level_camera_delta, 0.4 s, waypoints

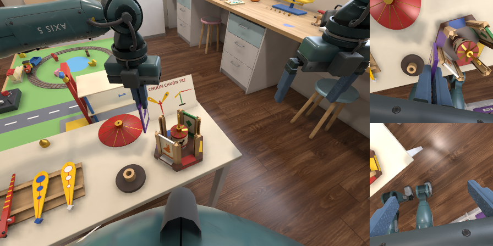R 272 247 314, -1 100 0, 100 1 2, 110. L -112 301 353, -1 100 -1, 100 1 -5, 4. Base. Camera 1260, 0 73 68, 100 0 0

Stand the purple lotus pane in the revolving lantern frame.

R500500500500500500500 L534500515500504499496 B500500500
